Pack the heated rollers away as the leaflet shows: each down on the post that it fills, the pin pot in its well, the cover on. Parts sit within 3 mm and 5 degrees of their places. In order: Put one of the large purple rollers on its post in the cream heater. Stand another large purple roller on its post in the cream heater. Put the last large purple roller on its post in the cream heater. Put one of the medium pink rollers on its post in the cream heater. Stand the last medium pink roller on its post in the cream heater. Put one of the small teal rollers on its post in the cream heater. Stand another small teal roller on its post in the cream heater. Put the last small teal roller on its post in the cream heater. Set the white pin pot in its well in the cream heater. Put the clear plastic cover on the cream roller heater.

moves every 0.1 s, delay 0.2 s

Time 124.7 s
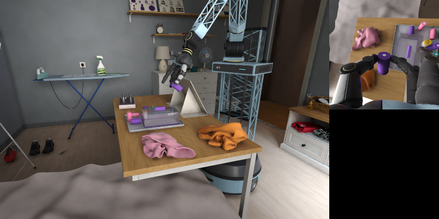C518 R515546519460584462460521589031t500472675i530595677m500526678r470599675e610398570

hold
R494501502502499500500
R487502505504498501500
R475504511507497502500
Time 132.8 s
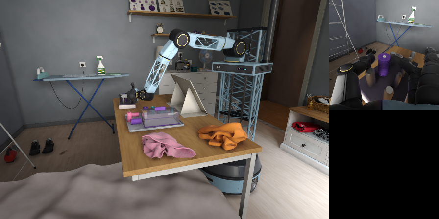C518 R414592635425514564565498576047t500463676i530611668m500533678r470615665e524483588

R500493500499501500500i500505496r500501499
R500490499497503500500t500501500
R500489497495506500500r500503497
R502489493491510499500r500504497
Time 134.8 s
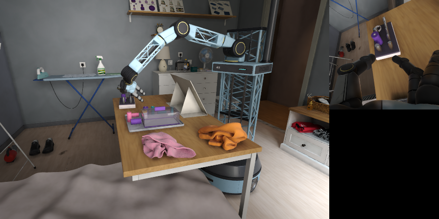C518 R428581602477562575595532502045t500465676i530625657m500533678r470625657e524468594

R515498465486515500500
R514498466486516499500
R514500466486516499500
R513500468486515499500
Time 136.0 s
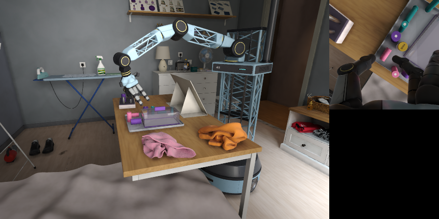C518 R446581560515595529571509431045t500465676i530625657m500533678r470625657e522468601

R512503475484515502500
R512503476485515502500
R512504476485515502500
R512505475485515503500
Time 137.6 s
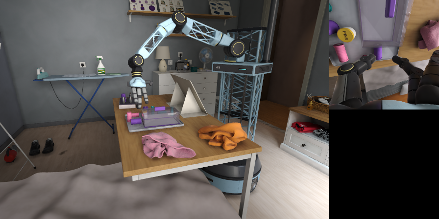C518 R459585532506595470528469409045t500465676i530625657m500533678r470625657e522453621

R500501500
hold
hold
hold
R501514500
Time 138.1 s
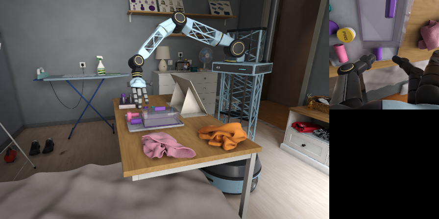C518 R459585532506595470528469409045t500465676i530625657m500533678r470625657e522453621

R501529500499501501500
R501539500
R500537500
R500533500
R500529500
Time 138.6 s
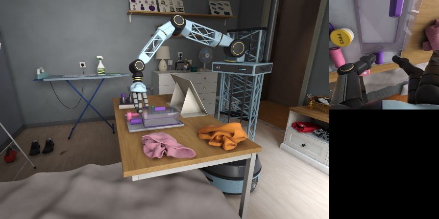C518 R459595532506595469527469409045t500465676i530625657m500533678r470625657e520459620

R500521500
R500513500
R500506500
hold
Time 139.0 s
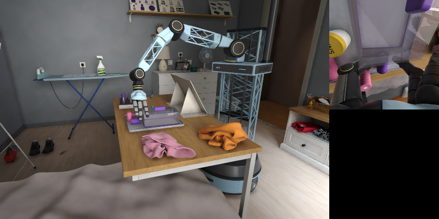C518 R459606532506595469527469409045t500465676i530625657m500533678r470625657e518467618

hold
hold
Rt500499500
hold
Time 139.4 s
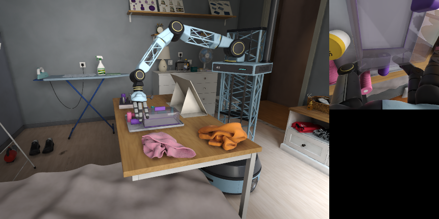C518 R459608532505595469527469409044t500466676i530625657m500533678r470625657e518468618

hold
Rt500498501
hold
hold
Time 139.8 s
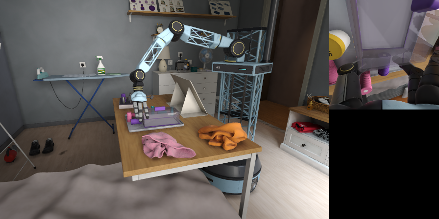C518 R459608532505595469527469409044t500466675i530625657m500533678r470625657e518468618

hold
hold
hold
Rt500498500
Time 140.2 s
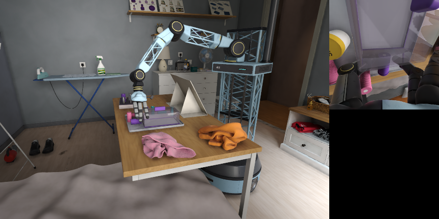C518 R459608532505595469527469409044t500465676i530625657m500533678r470625657e518468618

hold
hold
Rt500497501
hold
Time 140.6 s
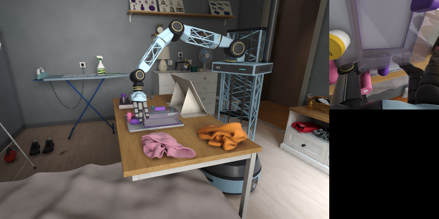C518 R459608532505595469527469409044t500465676i530625657m500533678r470625657e518468618

hold
hold
hold
hold
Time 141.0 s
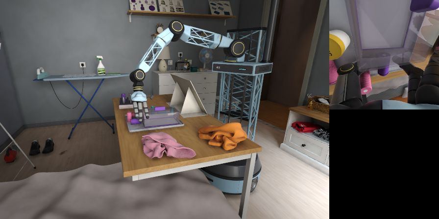C518 R459608532505595469527469409045t500465676i530625657m500533678r470625657e518468618

hold
hold
hold
hold
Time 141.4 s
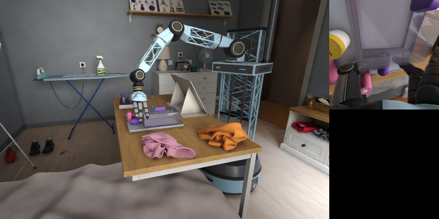C518 R459608532505595469527469409045t500465676i530625657m500533678r470625657e518468618

hold
hold
hold
hold
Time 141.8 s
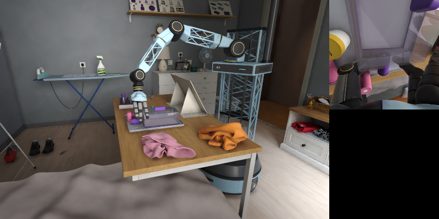C518 R459608532505595469527469409045t500465676i530625657m500533678r470625657e518468618

hold
hold
hold
hold
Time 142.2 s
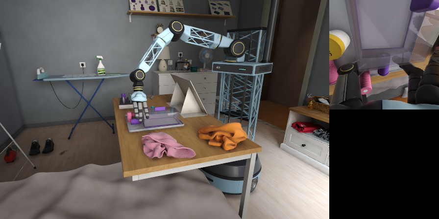C518 R459608532505595469527469409045t500465676i530625657m500533678r470625657e518468618

hold
hold
hold
Rt500502500m500497500
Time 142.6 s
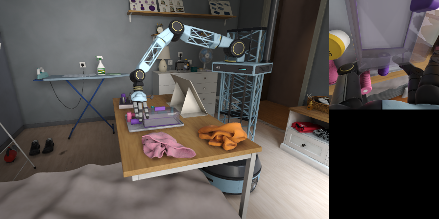C518 R459608532505595469527469409045t500465676i530625657m500533678r470625657e518468618

Rt500506500m500494500
Rt500509500m500491500
Rt500505500m500495500
Rt500505500m500499500
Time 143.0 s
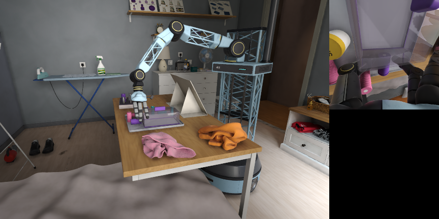C518 R459608532505595469527469409040t500467676i530625657m500530678r470625657e518468618

Rt500503499i500499500m500493498r500499501
Rt500508497i500496504m500485495r500493506
Rt500513495i500493506m500478492
R500497500i500492506r500492506
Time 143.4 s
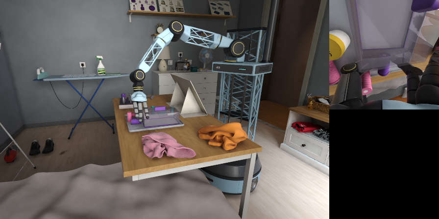C518 R459608532505595469527469409033t500471676i530624658m500527678r470625657e518468618

R500491500t500513496i500492506r500492506
R500482500i500492506r500492506
R500470501500501499500i500492505r500492505
R500461503501504497500i500492505r500492505
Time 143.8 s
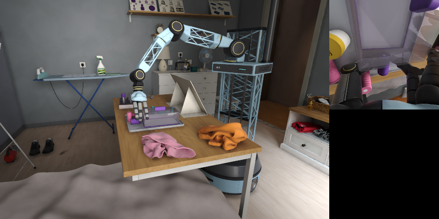C518 R459607532505595469527469409030t500472675i530615665m500525677r470615664e518467618

R497456508503510492500i500492505r500492505
R494457514504514489500i500492505r500492505
R491462520504516487500i500492504r500492505
R489466524503516486500
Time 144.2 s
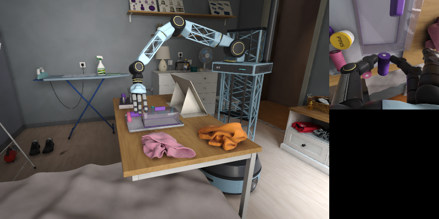C518 R459593533507595470520469407030t500472675i530606671m500525677r470606671e521458619

R488469527503516486500
R487472529502516486500i500496502r500499500
R488474531501516486500
R487477534499517486500
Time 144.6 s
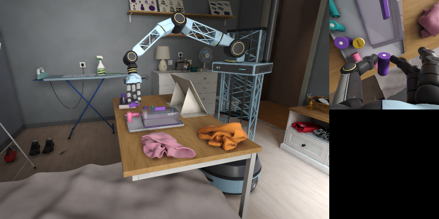C518 R455578542518594472494473404030t500472675i530598675m500525677r470598675e522454622

R486479534498517487500r500498501
R486480535498516487500
R487481534497516487500
R486483535496516487500
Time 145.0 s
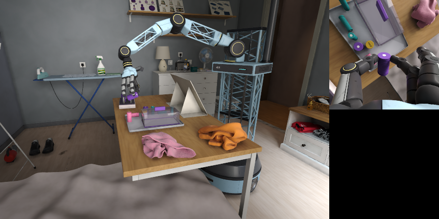C518 R450569555527590467467476409030t500472675i530595677m500525677r470598675e521454630

R486485536495516487500
R486486537494516488500
R487488537493517489500e497513536
R487489538493517489500
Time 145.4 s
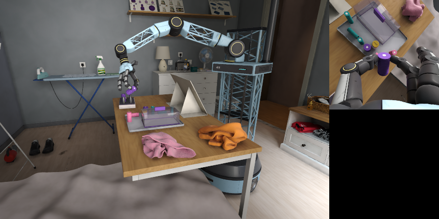C518 R444561568534583456444480420030t500472675i530594677m500525677r470596676e519458640

R487490538492516490500
R486490537491516490500
R487492538490517491500
R487494539490517491500
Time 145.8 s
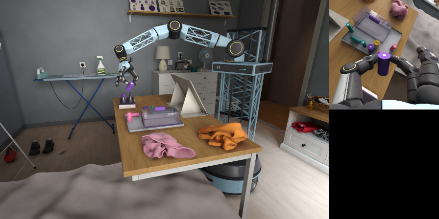C518 R439557581534575443426483434030t500472675i530594677m500525677r470596676e519463653

R487495539490517492500
R487496538489516493500
R487498538489517494500
R487500538489517494500
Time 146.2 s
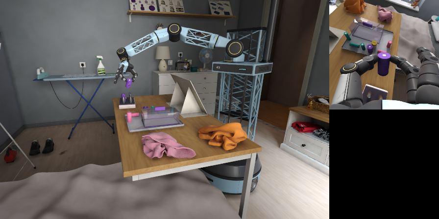C518 R432553598526561425410487458030t500472675i530594677m500525677r470596676e520467668

R488501538488517495500
R488503538488517496500
R488505539488517497500
R488507537488517497500
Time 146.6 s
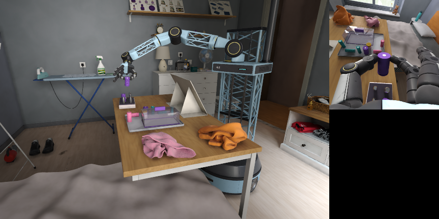C518 R427552611514549414403490478030t500472675i530594677m500525677r470596676e523473683

R487510537487518498500
R488513537487518499500
R489517538488518500500
R488521537488517501500
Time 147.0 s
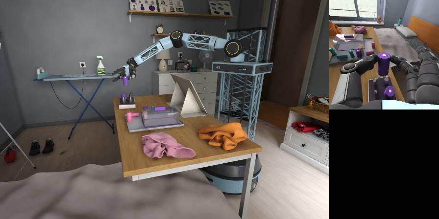C518 R421554625495534406400494503030t500472675i530594677m500525677r470596676e529480697

R488527537488517502500
R488532535488517502500
R490534531490515502500
R492532523492512502500
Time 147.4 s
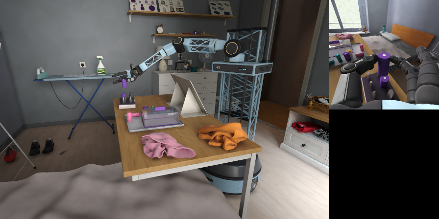C518 R415563642470516406405497530030t500472675i530594677m500525677r470596676e535492710

R495526516494509501500
R497517509496506501500
hold
hold
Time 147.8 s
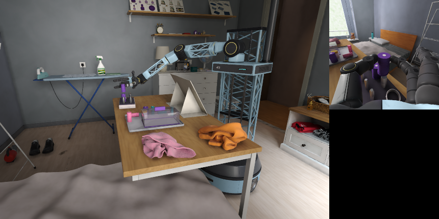C518 R410575652454504411411500546030t500472675i530594677m500525677r470596676e539508715

R500499500
hold
R500500500
hold
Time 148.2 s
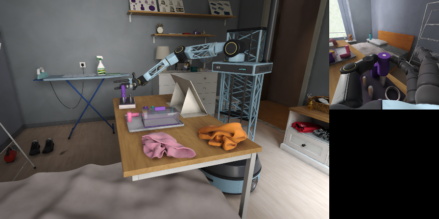C518 R410577653452503412412500548030t500472675i530594677m500525677r470596676e540510716

hold
hold
R500499500
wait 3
R500502498500500501500
R500504497
R500507498499500501500
R500507500
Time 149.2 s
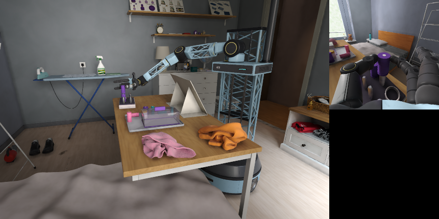C518 R410577653452503412412499548030t500472675i530594677m500525677r470596676e540510716

R501509500
R500509499
R501513499
R500517500
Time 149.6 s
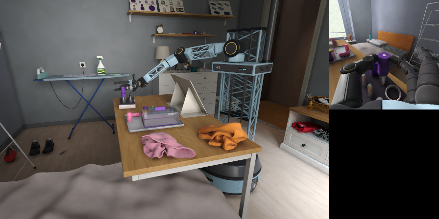C518 R410580653452502412412499548030t500472675i530594677m500525677r470596676e539514715

R500520500
R500520499
R500517500
R501514500
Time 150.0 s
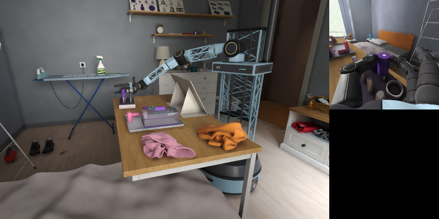C518 R410587653452502412412499548030t500472675i530594677m500525677r470596676e539519712

R500507500
hold
hold
hold
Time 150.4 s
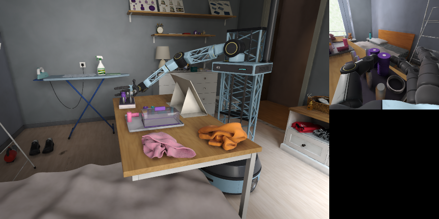C518 R410592653452502412412499548030t500472675i530594677m500525677r470596676e538524710

Rt500507498m500490497
R500500500t500501500m500499500
Rt500499500m500501500
hold
Rt500499500m500500499
Rt500499500m500501500
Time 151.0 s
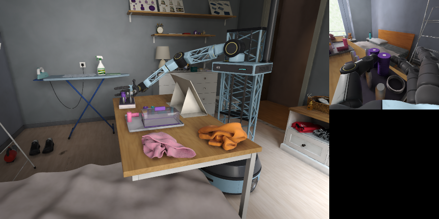C518 R410592653452502412412499548033t500471676i530594677m500528678r470596676e538524710

Rt500495500i500502499m500505500r500502499
Rt500493500i500516491m500506500r500515492
Rt500495500i500517491m500504500r500517490
Rt500498500i500516490r500516490
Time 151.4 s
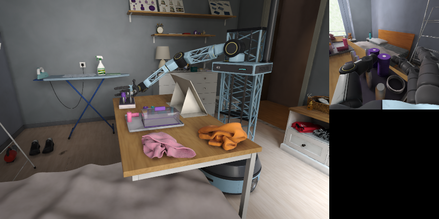C518 R410592653452502412412499548036t500469676i530595677m500529678r470596676e538524710

Ri500516489r500513490
Ri500513490r500512490
R500498500r500509493
R500494500i500503497
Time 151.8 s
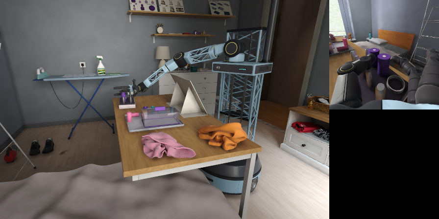C518 R410592653452502412412499548045t500465676i530619662m500533678r470617663e538524710

R501489499502499499500i500503497r500502498
R502483498504496498500
R504478493507492497500i500504496r500501499
R507478487511488495500r500503497
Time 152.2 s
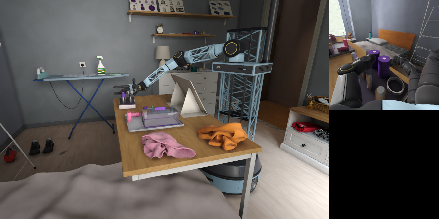C518 R410590653452502412412499548045t500465676i530621660m500533678r470624657e538522711

R511480480513486494500i500505496r500503497
R514484476514486494500r500504496
R516488473515485495500i500503497r500503497
R517491471515485496500r500503497
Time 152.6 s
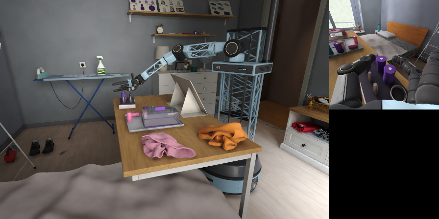C518 R414582647468519407406499533045t500465676i530624658m500533678r470620661e534507708

R518493468515485497500
R519495468515485497500r500503497
R519496467516484498500r500503497
R520498465516484499500r500503497
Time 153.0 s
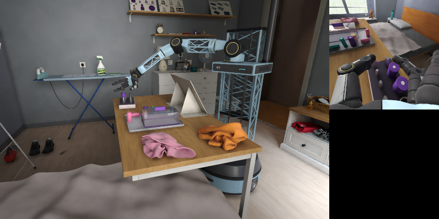C518 R421579637484536408401499516045t500465676i530625656m500533678r470619662e529492701

R520500463516485500500r500503497
R521500463515485500500r500503497
R521501463515485501500r500504496
R522502463516485502500
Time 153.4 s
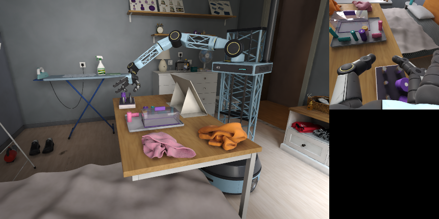C518 R430579622505557418400499493045t500465676i530625656m500533678r470616664e525478688

R523503462516485503500r500506495
R523504461515485503500
R524505461515485504500
R523505461515485505500r500505496
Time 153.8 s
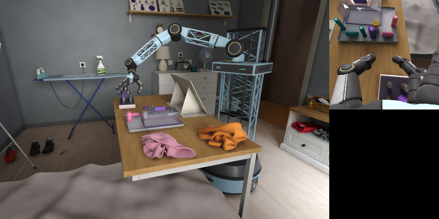C518 R440580608518572433404499473045t500465676i530625656m500533678r470616664e522466673

R525505460515485505500r500505496
R525507459514486506500r500505496
R525509459514486507500r500504496
R525509460513485508500r500503497
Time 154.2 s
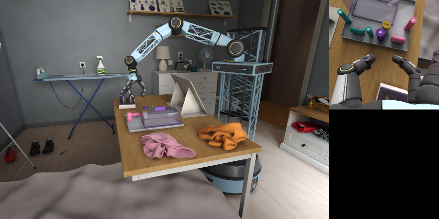C518 R450583593524585453411500454045t500465676i530625656m500533678r470621660e521455656

R524509462513486508500
R522509466511488507500
R518507473509490506500
R513506480506493504500
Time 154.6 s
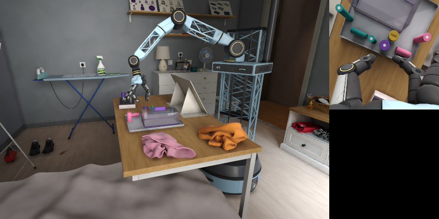C518 R460587578521594473422500438045t500465676i530625656m500533678r470624657e524447636

R507504488503496503500
hold
hold
hold
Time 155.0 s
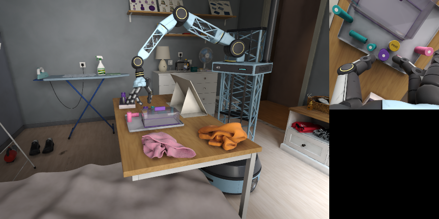C518 R465590571518596481427500431045t500465676i530625656m500533678r470624657e526443625

hold
R501509500
R501518500
R501523500
R500520499
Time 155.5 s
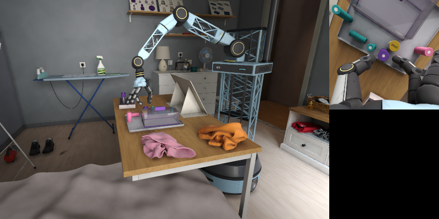C518 R465590571518597481427500431045t500465676i530625656m500533678r470624657e526444625

R500515500
R500510500
hold
hold
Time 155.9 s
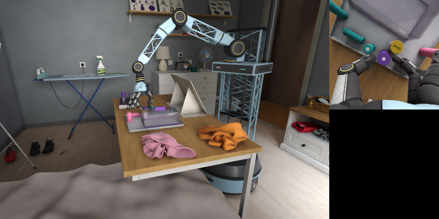C518 R465599571518596481427500431045t500465676i530625656m500533678r470625657e524449624

hold
R500500500
hold
Rt500503500m500497500
Rt500507500m500494500
Rt500510500m500491500
Rt500502500i500499501m500497500r500499501
